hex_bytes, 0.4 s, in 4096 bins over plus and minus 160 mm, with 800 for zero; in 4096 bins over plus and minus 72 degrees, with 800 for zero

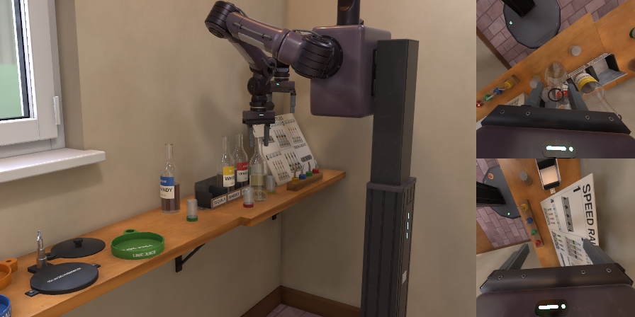R 182 184 2019, 0 100 0, -73 0 69, 110. L 75 281 1712, 0 100 0, -95 0 -32, 48. Base. Camera 496, 0 19 98, 100 0 0

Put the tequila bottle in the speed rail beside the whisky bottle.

80080080080080080000080480388B8008008008F5800800800
